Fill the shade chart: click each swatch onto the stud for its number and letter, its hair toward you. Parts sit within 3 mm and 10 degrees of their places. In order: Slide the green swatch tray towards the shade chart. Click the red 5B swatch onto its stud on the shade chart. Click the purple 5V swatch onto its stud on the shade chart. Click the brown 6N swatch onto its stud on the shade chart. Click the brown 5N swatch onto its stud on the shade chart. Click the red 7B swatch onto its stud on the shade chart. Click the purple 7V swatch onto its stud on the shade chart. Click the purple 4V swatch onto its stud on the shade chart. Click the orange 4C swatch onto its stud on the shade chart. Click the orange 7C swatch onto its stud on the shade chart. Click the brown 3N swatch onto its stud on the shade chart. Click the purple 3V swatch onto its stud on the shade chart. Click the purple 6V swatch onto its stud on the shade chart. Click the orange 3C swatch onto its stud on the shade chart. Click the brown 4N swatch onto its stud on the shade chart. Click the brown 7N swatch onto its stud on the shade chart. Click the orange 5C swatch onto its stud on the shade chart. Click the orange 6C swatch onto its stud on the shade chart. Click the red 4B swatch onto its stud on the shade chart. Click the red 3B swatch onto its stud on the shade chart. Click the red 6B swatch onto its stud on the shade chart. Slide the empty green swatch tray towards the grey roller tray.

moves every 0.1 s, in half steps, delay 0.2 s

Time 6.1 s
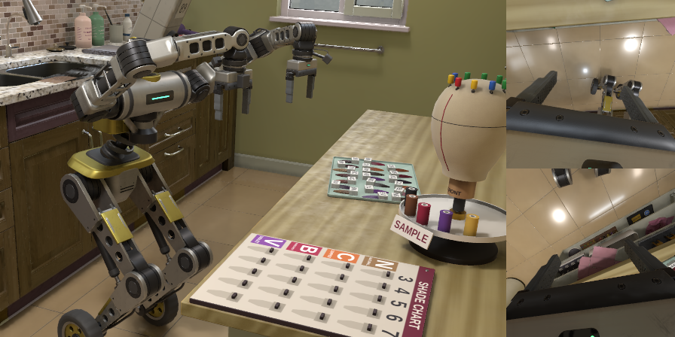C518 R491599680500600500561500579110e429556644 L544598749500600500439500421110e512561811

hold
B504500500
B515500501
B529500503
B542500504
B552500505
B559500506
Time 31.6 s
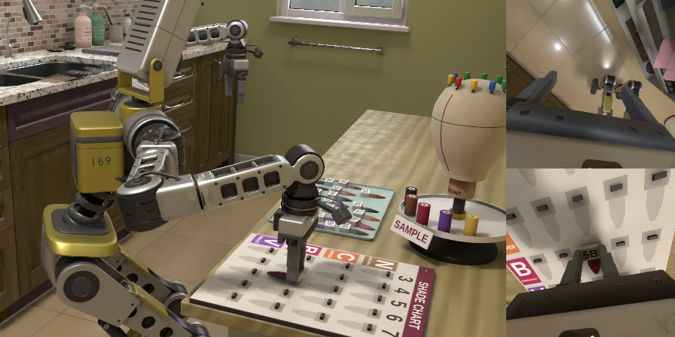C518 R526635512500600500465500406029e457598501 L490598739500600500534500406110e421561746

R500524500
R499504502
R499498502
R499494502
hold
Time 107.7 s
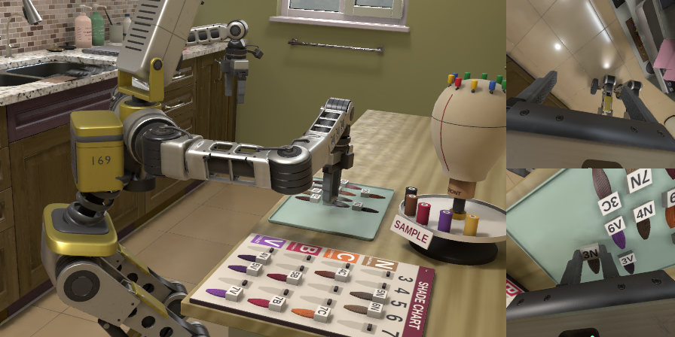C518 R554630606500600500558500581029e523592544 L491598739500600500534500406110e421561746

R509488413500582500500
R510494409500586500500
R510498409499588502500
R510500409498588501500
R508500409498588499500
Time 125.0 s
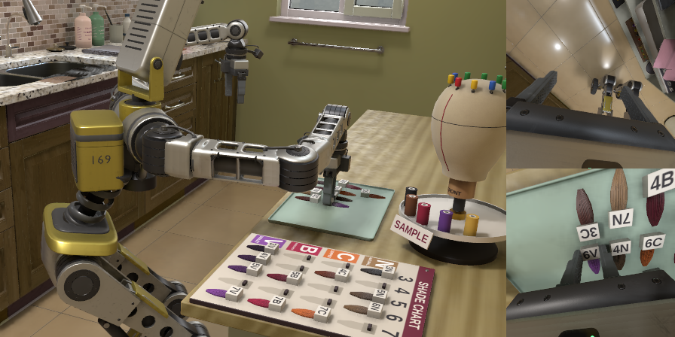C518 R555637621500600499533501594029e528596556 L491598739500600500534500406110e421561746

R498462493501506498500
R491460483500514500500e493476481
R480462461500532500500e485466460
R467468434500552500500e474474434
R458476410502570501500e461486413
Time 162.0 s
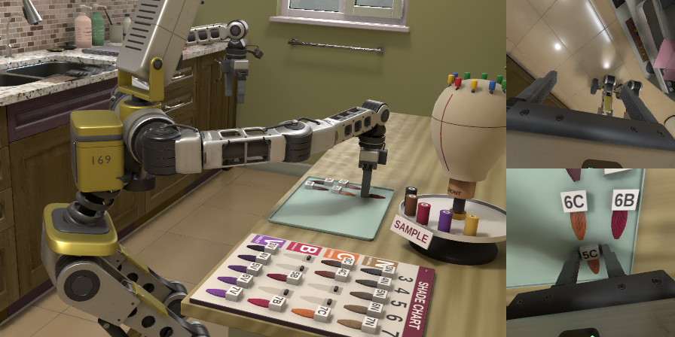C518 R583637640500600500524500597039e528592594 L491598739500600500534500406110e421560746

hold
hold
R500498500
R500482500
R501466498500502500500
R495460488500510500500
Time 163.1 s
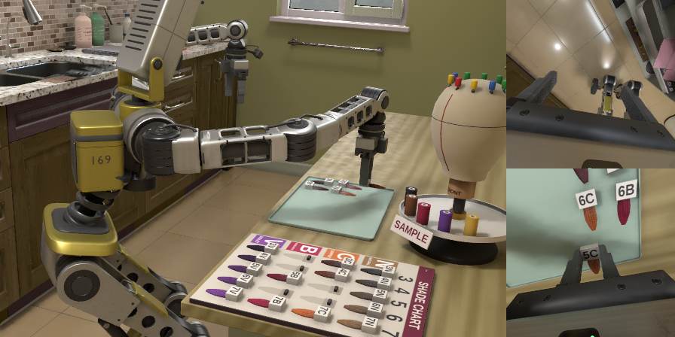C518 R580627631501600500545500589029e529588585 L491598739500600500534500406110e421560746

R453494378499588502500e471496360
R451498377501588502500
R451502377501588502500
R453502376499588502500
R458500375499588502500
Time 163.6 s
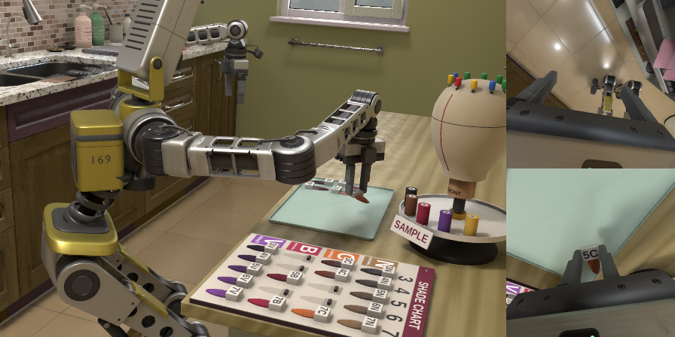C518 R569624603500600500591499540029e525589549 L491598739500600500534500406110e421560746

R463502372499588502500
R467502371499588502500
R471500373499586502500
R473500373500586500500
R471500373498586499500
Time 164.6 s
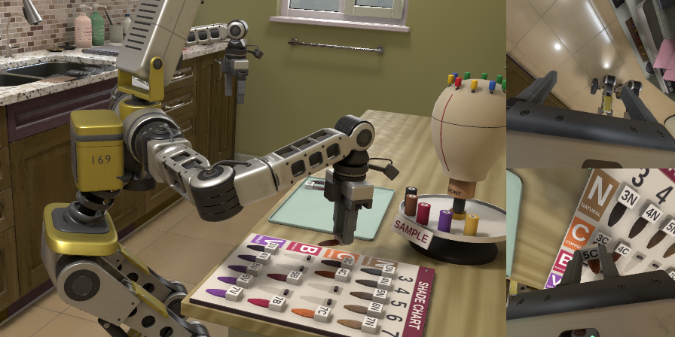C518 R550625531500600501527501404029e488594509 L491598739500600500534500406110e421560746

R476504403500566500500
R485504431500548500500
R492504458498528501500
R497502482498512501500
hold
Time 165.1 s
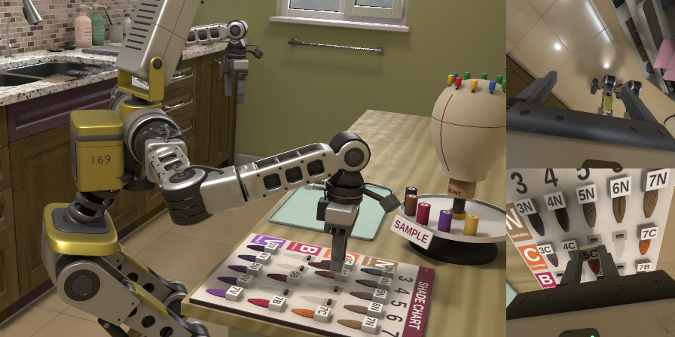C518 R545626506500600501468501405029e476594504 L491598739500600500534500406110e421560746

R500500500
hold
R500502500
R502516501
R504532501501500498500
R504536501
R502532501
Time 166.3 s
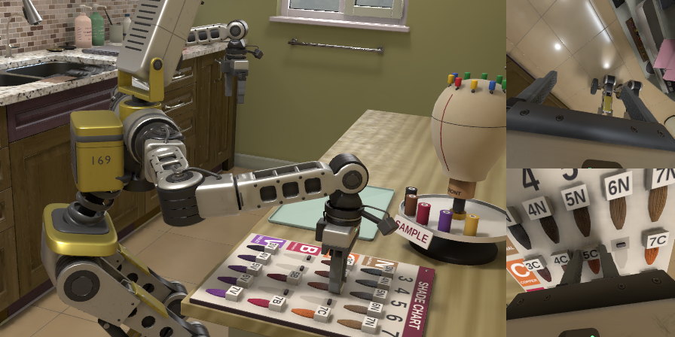C518 R545636505500600500465500406029e474595503 L490598739500600500534500406110e421561745

R500506500
R500498500
R500494500
hold
hold
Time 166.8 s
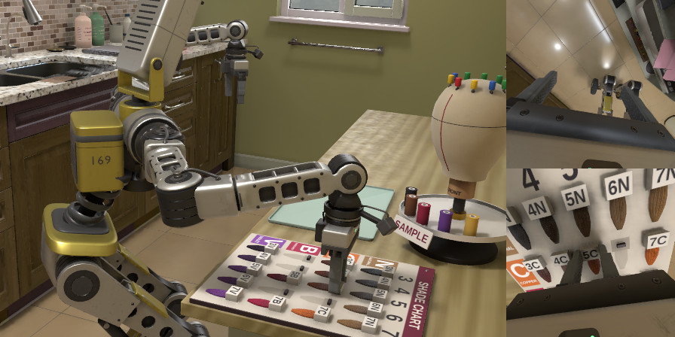C518 R545636505501600500465500406029e474596503 L491598739500600500534500406110e421561746

hold
hold
R500494500501500502510
hold
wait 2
R500492500
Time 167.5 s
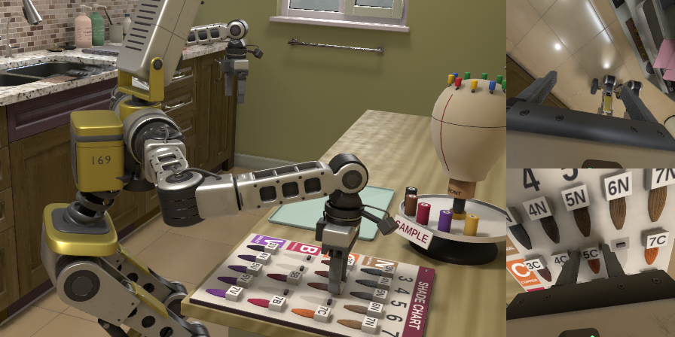C518 R545635505501600500465500406039e474595503 L491598739500600500534500406110e421560745

R500478500
R502472509500494500500
R502476521500486500500
R506480543498472499500
R510484572500454500500
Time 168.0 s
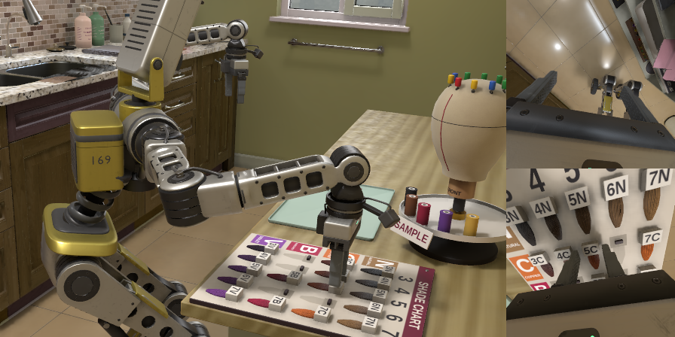C518 R545632505500600500465500406039e475595504 L491598739500600500534500406110e421561746

R515488598500438500500
R517492618500426500500
R518496628500418500500
R518498628500418500500
R518498628500418500500
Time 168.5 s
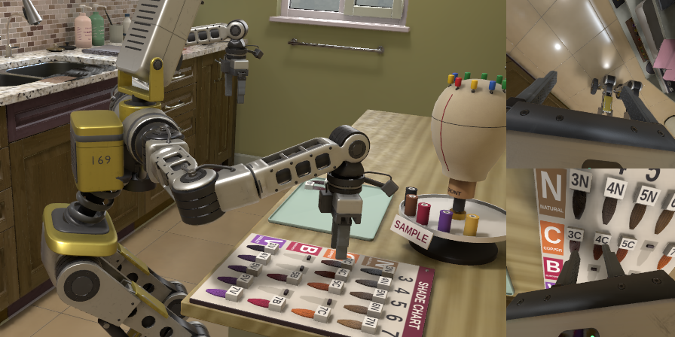C518 R548627527501600500513500401039e482595506 L491598739500600500534500406110e421561746

R518500628500418500500e569492541
R518500628502418501500e573486551
R518500628502418501500e575490558
R520500629500418500500
R518500628500418500500
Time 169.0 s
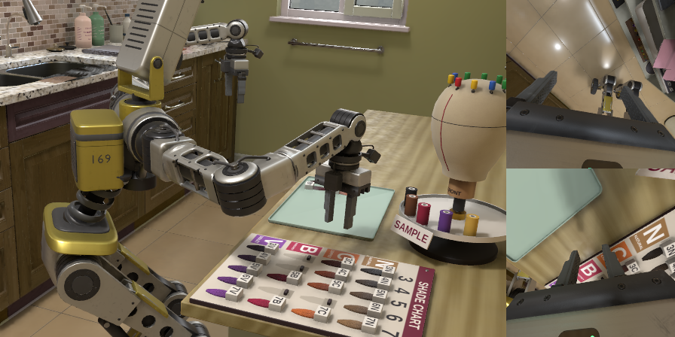C518 R553627561500600500579500438039e500593516 L491598739500600500534500406110e421560746

R518500628500418500500
R518500628502418499500
R518502628502418499500
R518504628500418500500
R518510628500418500500
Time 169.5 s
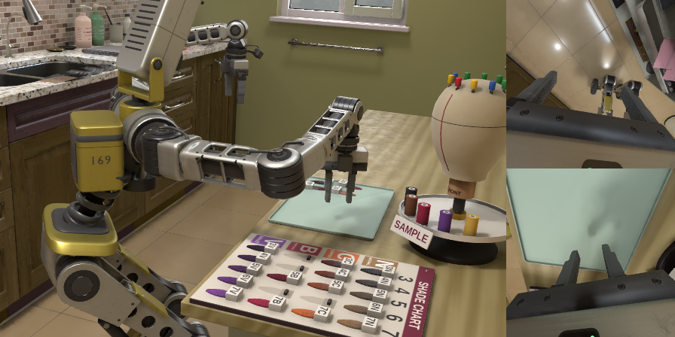C518 R557627596500600500599500511039e520592538 L491598739500600500534500406110e421561745

R518516628500416500500
R518522622501422498500
R516522609501430498500
R513518583502446499500
R511512555502464499500
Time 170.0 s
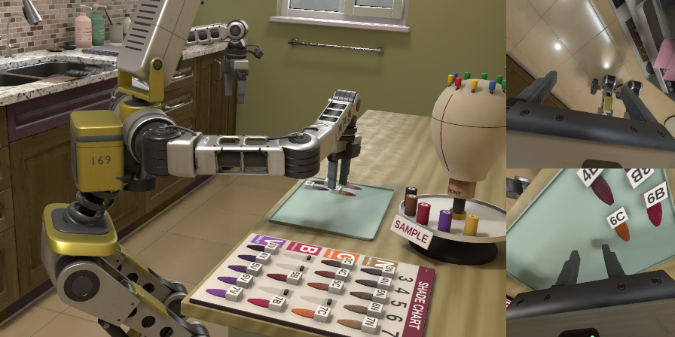C518 R561629628500600500569500572039e530591568 L491598739500600500534500406110e421561745

R506508529500480500500
R503504511
hold
hold
hold
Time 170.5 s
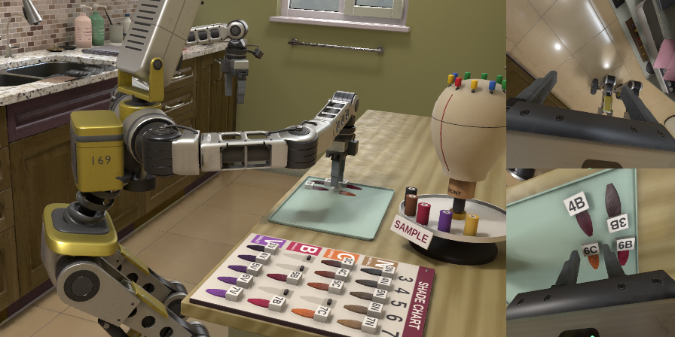C518 R564633644500600500538500592039e530592582 L491598739500600500534500406110e421561745

hold
hold
R501500498
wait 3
R500506500
R500514500
R500520500
R500520500
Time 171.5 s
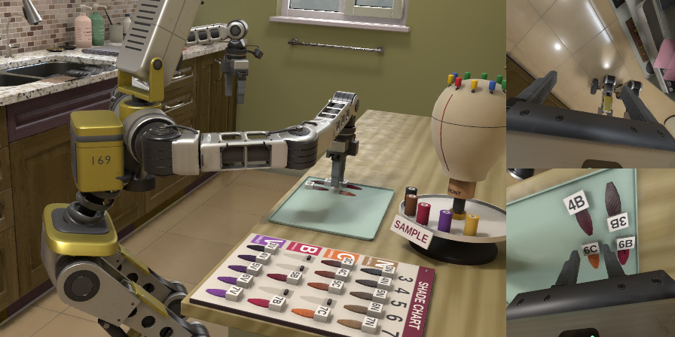C518 R564633644500600500539500592039e530592582 L491598739500600500534500406110e421561746

R498514499
hold
hold
hold
R501500502500500500461
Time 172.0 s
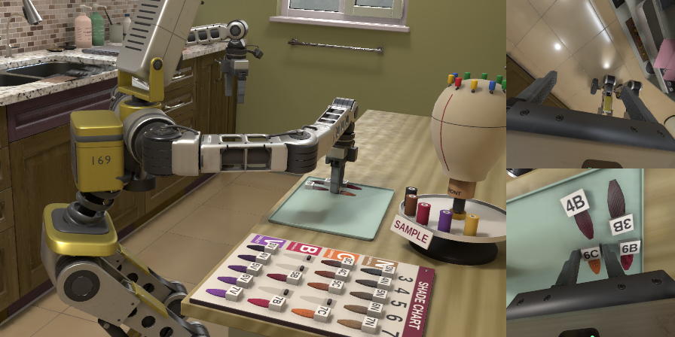C518 R564637644500600500539500592039e530594581 L491598739500600500534500406110e421561746

hold
R500500500
hold
R500490500
R500474500
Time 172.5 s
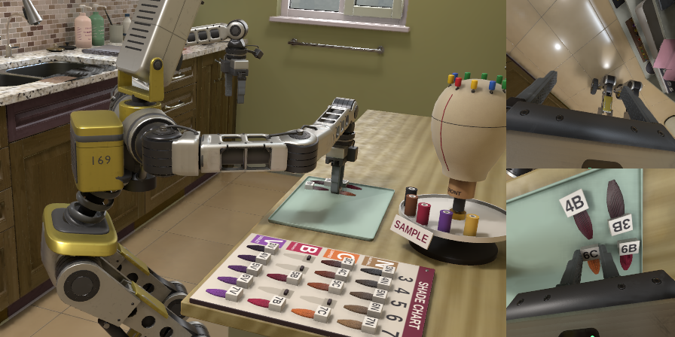C518 R564637644500600500539500592029e530594582 L491598739500600500534500406110e421561746

R498462493501504498500
R496460480500510500500
R494464457500524500500
R490468428500542500500e497482426
R485476402500558500500e490476399
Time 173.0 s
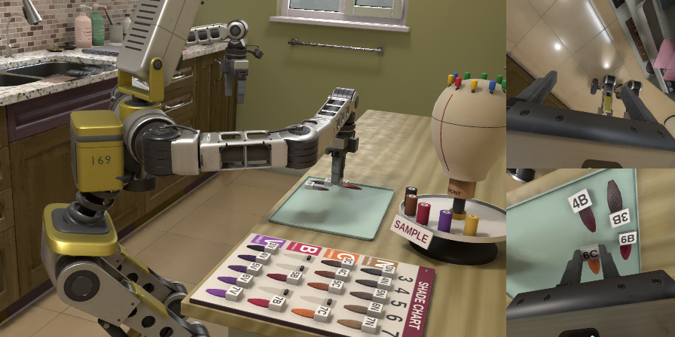C518 R563629641500600500544500590029e530591580 L491598739500600500534500406110e421561746

R480484384501568502500e480482384
R479492375501574502500
R478498370499576502500
R480498371499576502500
R479500373499576502500
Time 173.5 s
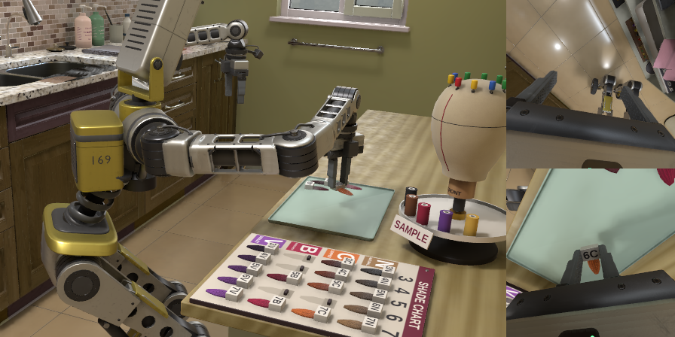C518 R559625612501600501586499550029e526587553 L491598739500600500534500406110e421561746

R479500373499576502500
R480500371499574502500
R480500371500574500500
R479500373498576499500
R479500373498576501500
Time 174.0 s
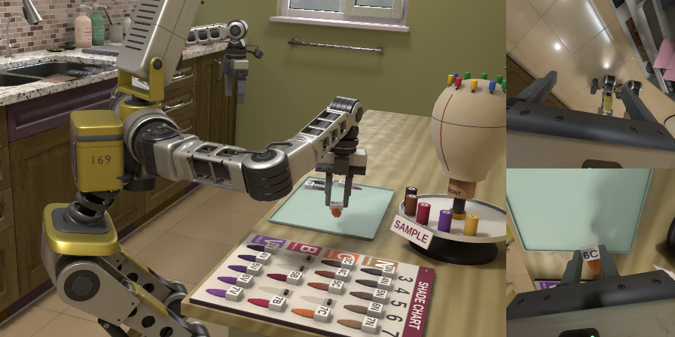C518 R554625578500600501598500482029e511590526 L491598739500600500534500406110e421560746

R481500373499574502500
R481502373500574500500
R479502373500574500500
R479500373500574500500
R479500373499576502500
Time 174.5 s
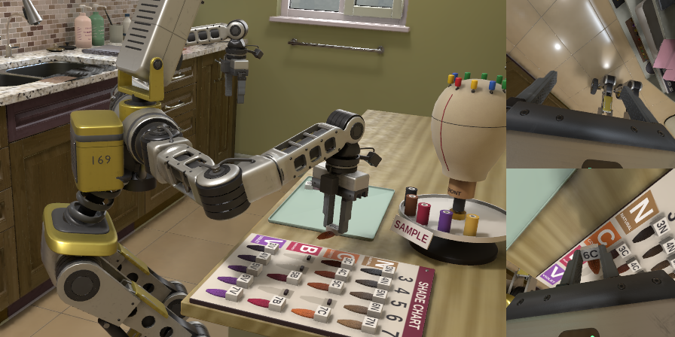C518 R548625543501600501563500423029e491594510 L491598739500600500534500406110e421560746

R479502373498576501500
R479504373498574499500
R481506380498570499500
R484506393500562500500
R489504417498548499500e493504496
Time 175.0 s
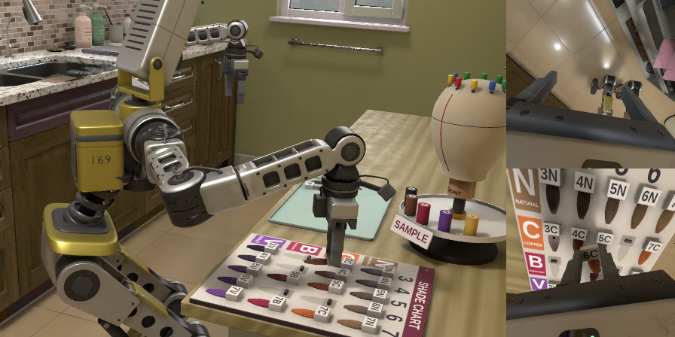C518 R543626509500600501498501400029e476595504 L491598739500600500534500406110e421560746

R491502445498532499500e499506498
R496502472498518499500
R499502489
hold
hold
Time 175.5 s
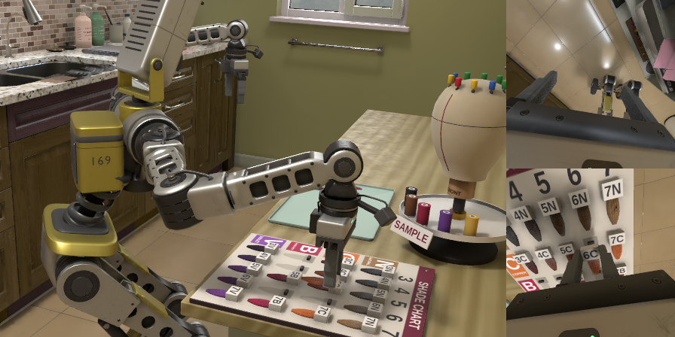C518 R540626493501600500465500406029e473596503 L491598739500600500534500406110e421561745

hold
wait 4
R501516502501500502500
R501530502
R499534502
R498530501
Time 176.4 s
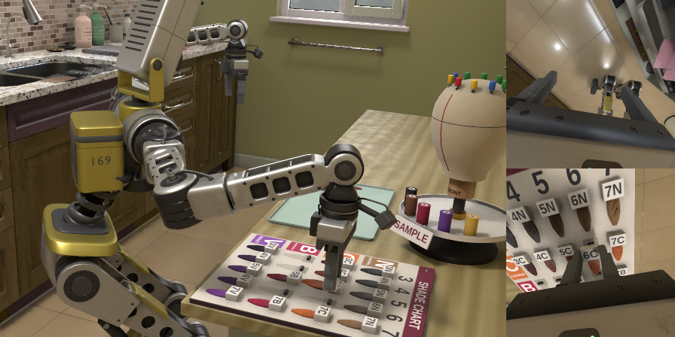C518 R541629493500600500465500406029e473596503 L491598739500600500534500406110e421561745

R500528500
R500530500
R500540500
R500548500
R500526500
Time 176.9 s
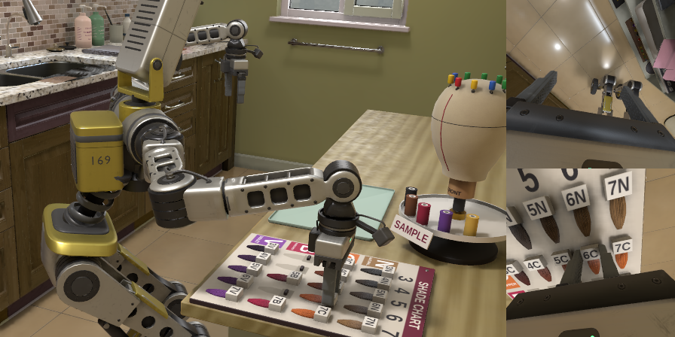C518 R540636493500600500465500406029e471596503 L490598739500600500534500406110e421561745

R500504500
R500496500
R499492502
hold
hold
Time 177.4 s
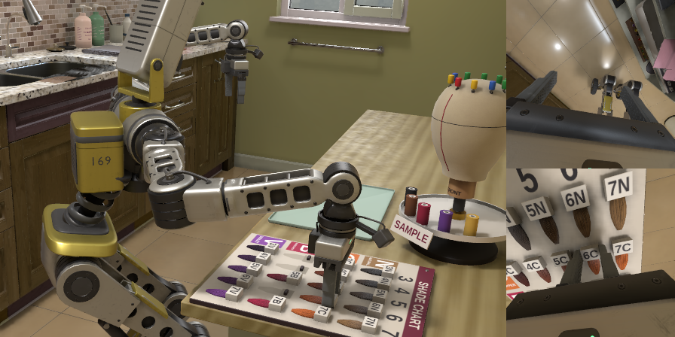C518 R540636493500600500465500406029e470596503 L491598739500600500534500406110e421561745

hold
R499492502502500501510
hold
hold
R500502500499500502500
R500498500
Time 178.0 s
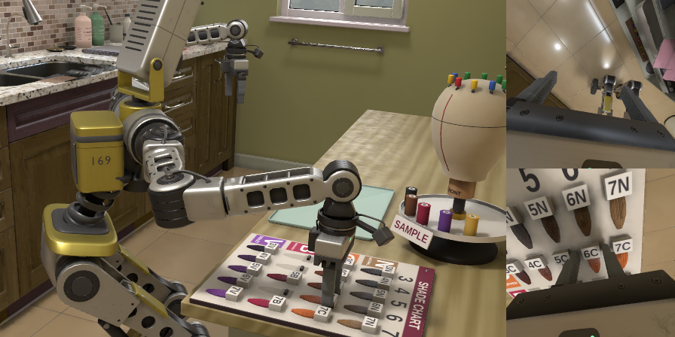C518 R540635493500600500465501406039e471596503 L490598739500600500534500406110e421561745

R500486500
R500474500500498500500
R500474513500492500500
R502478530500484500500
R503482555500468500500
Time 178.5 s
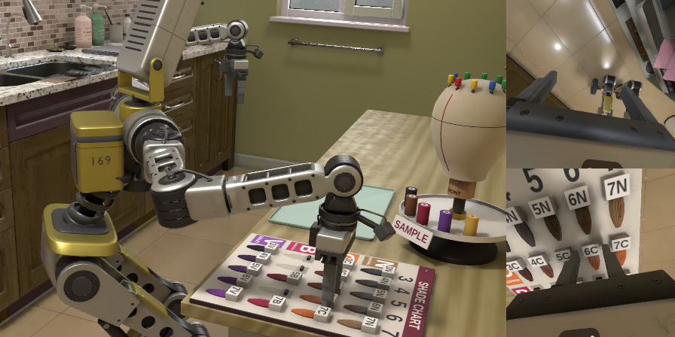C518 R540632493500600500465500406039e472596503 L491598739500600500534500406110e421561745

R503486580500452500500e508506502 Le499500502
R505490604500438500500
R507492617500430500500
R505498623502428501500
R505500623502428501500
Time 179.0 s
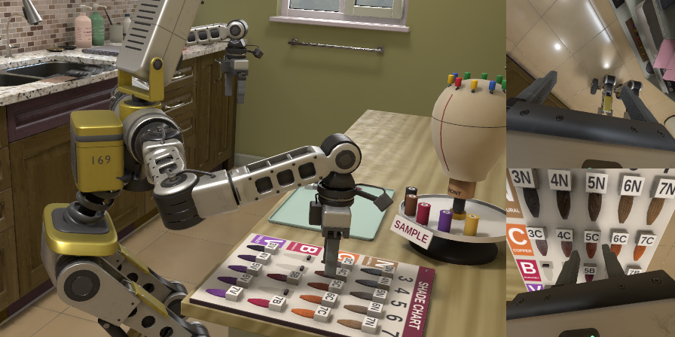C518 R541627510500600500500500400039e473596503 L491598739500600500534500406110e421561746

R505500623502428501500
R505500623502428501500
R505500623502428501500
R506500621500428500500
R506500621500428500500e571488542
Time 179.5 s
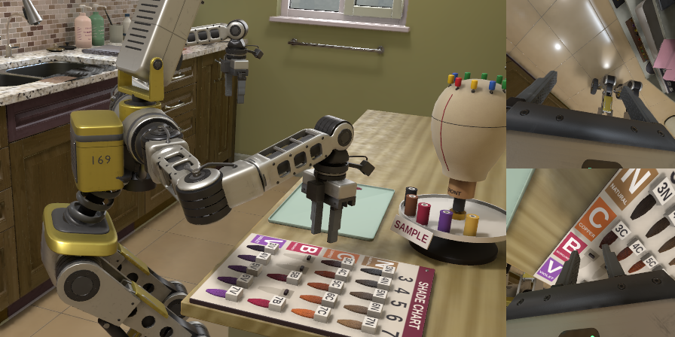C518 R542627543500600500563500422039e484595507 L491598739500600500534500406110e421561746

R505500623502430501500e575486549
R505500623502430501500e573484555
R506502621502428501500
R506498621502428501500
R505500623502428501500
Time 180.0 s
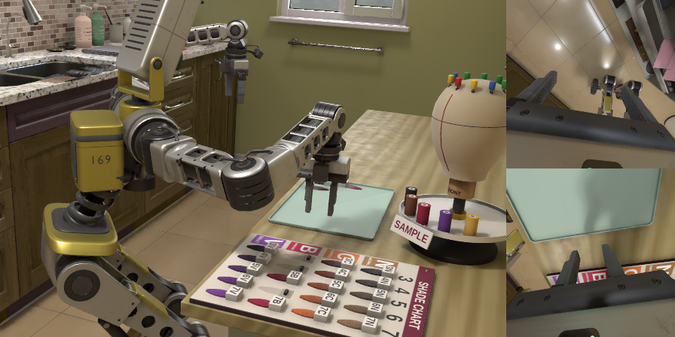C518 R543627576500600500598500478039e504591519 L491598739500600500534500406110e421561746

R505500623501428498500
R506500621501428498500
R506502621502428501500
R506508621502428501500
R505514623502428499500e531492607
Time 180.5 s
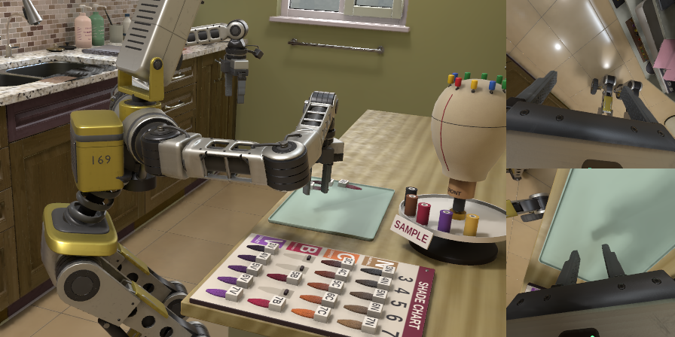C518 R545627609500600500589500545039e522589543 L491598739500600500534500406110e421561746

R504518620501430498500e522494609
R506520608501436498500
R504520593502444501500
R503516566502460501500
R503510540501476498500
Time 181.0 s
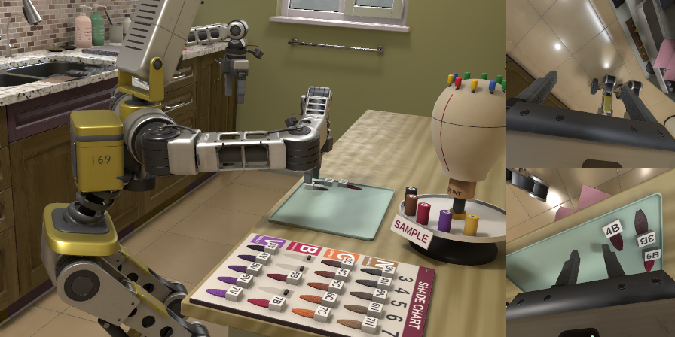C518 R546630641500600500544501590039e530589572 L491598739500600500534500406110e421561746

R503506518501490498500
hold
hold
hold
hold
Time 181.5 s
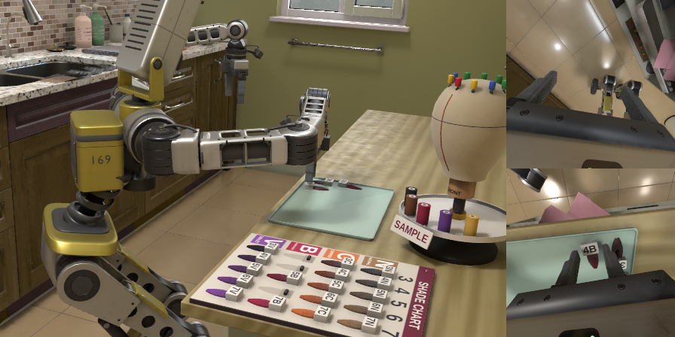C518 R546633651500600500524500597039e530590582 L491598739500600500534500406110e421561746

R498508499
R498516499
R498520499
R498520499
R500512500
hold
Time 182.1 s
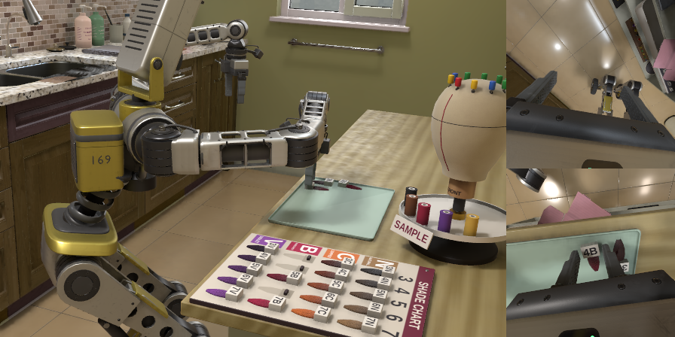C518 R546636651500600500524500597039e530591581 L491598739500600500534500406110e421561746

R500500500
hold
R500500500500498500461
hold
hold
hold
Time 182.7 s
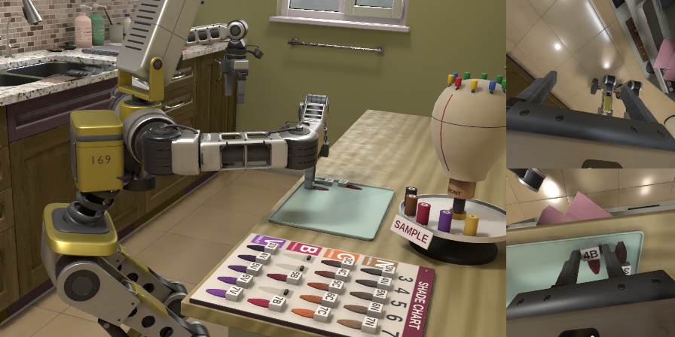C518 R546637651500600500524500597037e530592581 L491598739500600500534500406110e421561746

R500496500
R500482500
R501466498500502500500
R497460489500510500500
R496462472500520500500
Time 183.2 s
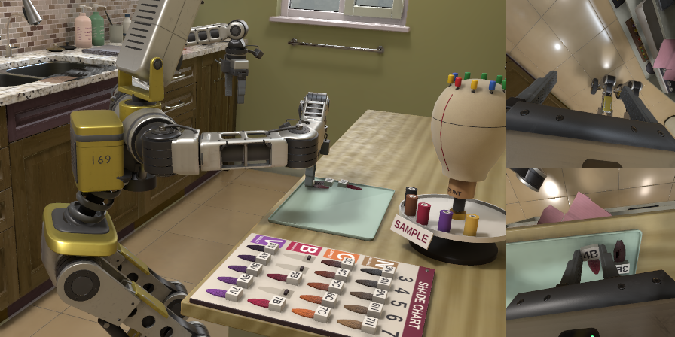C518 R546635651500600500524500597029e530591581 L491598739500600500534500406110e421561746

R493466446500540500500
R490472420500558500500
R488480400500572500500
R485488387499582502500
R485494383499588502500
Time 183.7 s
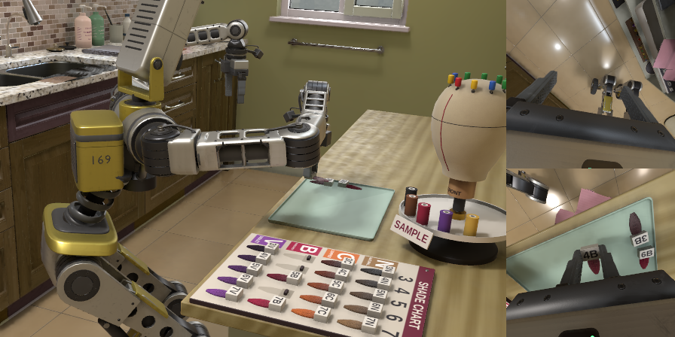C518 R544626637501600501556499583029e529587571 L491598739500600500534500406110e421561746

R485498383499588502500
R485500383499586502500
R485502383499586502500
R485502381498588501500
R485500381498588501500
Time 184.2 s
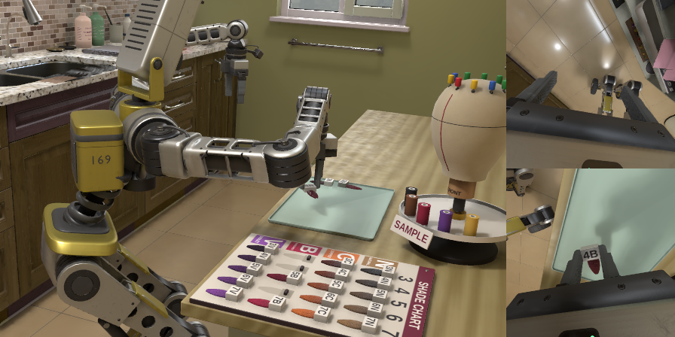C518 R540625606500600501598500518029e521588541 L491598739500600500534500406110e421561746

R485500383500588500500
R484500385500586500500
R485500383499586502500
R485500383499588502500
R487502383498588501500
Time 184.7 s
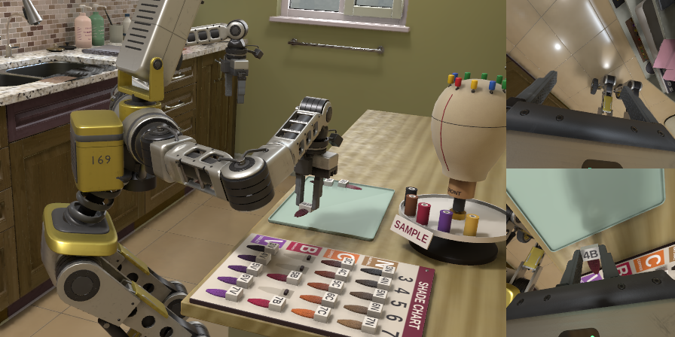C518 R537625574500600501580500440029e502592517 L491598739500600500534500406110e421561746

R487502383498586501500
R485504383498586499500
R484504385498584499500e426518476 Le500500500
R487504396500576500500
R489504411500566500500
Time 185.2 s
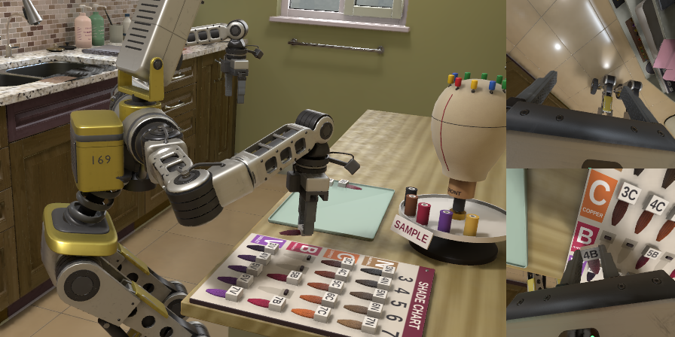C518 R533625545500600500519500402029e479595505 L491598739500600500534500406110e421561746

R492504435498548501500
R495502461498528501500e481494494
R499502483500512500500
hold
R502500501500500500500
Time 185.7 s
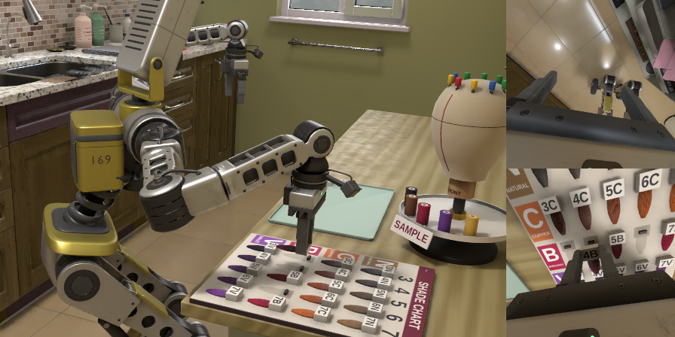C518 R530626524499600500466500406029e467597502 L491598739500600500534500406110e421561746

hold
R500502500
R500516500
R501532502498500499500
R501534502
